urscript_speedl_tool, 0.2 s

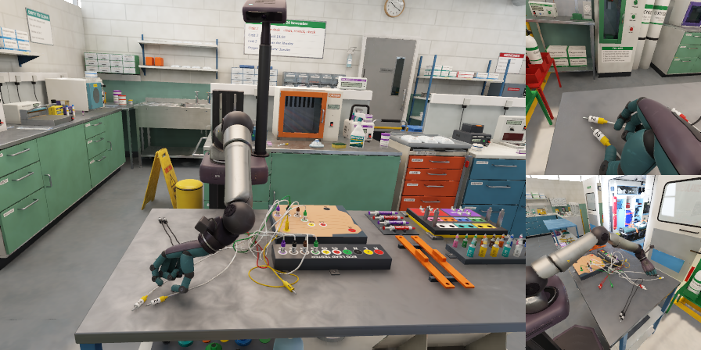R -200 484 617, -25 85 -46, -91 -4 42, 14, tips 17 26 106, 17 67 108, 6 44 74, -10 41 66, -22 39 60. Base. Camera 506, 1 30 95, 100 -5 0

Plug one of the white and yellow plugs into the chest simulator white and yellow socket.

speedl(in_tool([-0.009, 0.011, 0.087, 0.15, 0.02, -0.18]), a=5)
rq_move(219)
set_thumb([0.000, -0.014, 0.000])
set_index([0.000, 0.000, 0.000])
set_middle([0.000, 0.000, 0.000])
set_ring([0.000, 0.000, 0.000])
set_little([0.000, 0.000, 0.000])
set_base([0.000, 0.000, 0.00])
